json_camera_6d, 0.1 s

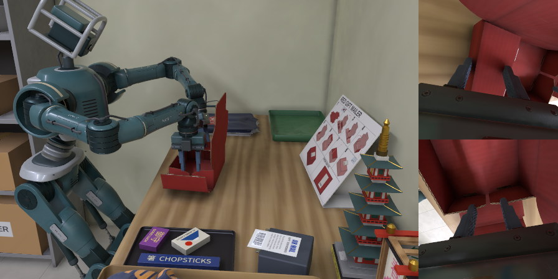R -63 95 1290, 5 94 35, 98 2 -18, 43. L -12 15 1493, 22 98 3, -19 7 -98, 57. Base. Camera 617, -1 -94 -35
{"right": {"position": [-0.063, 0.095, 1.290], "rotation": [0.176, -0.348, 0.921, 0.983, 0.018, -0.181], "gripper": 0.043}, "left": {"position": [-0.012, 0.015, 1.493], "rotation": [0.958, -0.208, -0.199, -0.188, 0.073, -0.979], "gripper": 0.057}, "base": [0.000, 0.000, 0.000]}

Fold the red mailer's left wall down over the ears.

{"right": {"position": [-0.064, 0.105, 1.294], "rotation": [0.173, -0.347, 0.922, 0.984, 0.019, -0.177], "gripper": 0.043}, "left": {"position": [-0.006, 0.025, 1.492], "rotation": [0.913, -0.307, -0.268, -0.194, 0.251, -0.948], "gripper": 0.056}, "base": [0.000, 0.000, 0.000]}
